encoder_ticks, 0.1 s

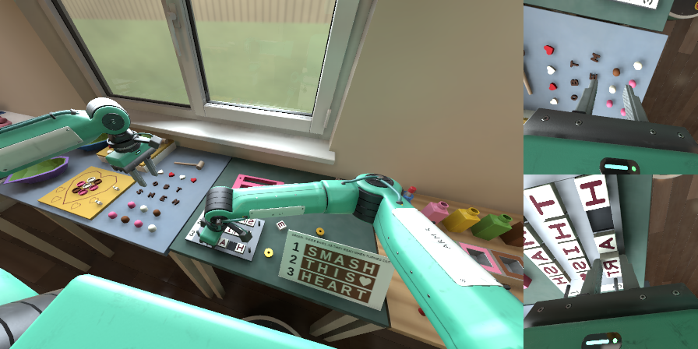R joints 76 -7 -96 100 -110 74 23, 369 233 39, 2 27 -96, -100 8 0, 27. L joints 120 85 -113 118 95 -94 -62, 446 469 191, 1 0 -100, -100 8 -1, 40. Torso joints 591. Base. Camera 135 22 586, 71 16 -69, 22 -97 0
2918,1973,960,3186,795,2889,2312,27,3415,3017,757,3389,3127,977,1339,40,591,0,0,2048

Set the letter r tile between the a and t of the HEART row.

2911,1973,951,3180,786,2881,2310,17,3415,3017,757,3389,3127,977,1338,40,591,0,0,2048
